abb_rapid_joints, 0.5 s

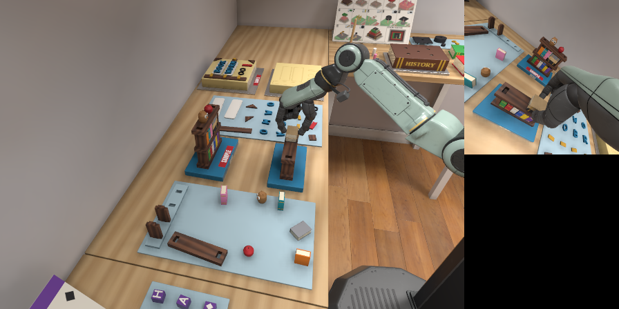R joints 44 3 112 20 -83 -31, 484 -268 139, 1 0 -100, 99 -16 1, 20, tips 20 29 148, 20 81 150, 8 54 76, -13 51 67. Torso joints 799. Camera 582 487 690, 9 -75 -66, -100 -9 -3
MoveAbsJ [43.9,3.0,111.8,20.4,-82.9,-31.3], vmax, fine, tool0;
g_MoveTo 19.8;
Set_thumb [19.8,28.9,148.2];
Set_index [20.3,81.4,149.8];
Set_middle [8.5,54.4,75.7];
Set_ring [-13.4,51.5,67.4];
Set_torso [799.3];

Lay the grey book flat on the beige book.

g_MoveTo 35.5;
Set_thumb [19.8,18.5,148.2];
Set_index [19.9,93.3,149.8];
Set_middle [7.5,52.5,87.8];
Set_ring [-13.3,48.6,78.5];
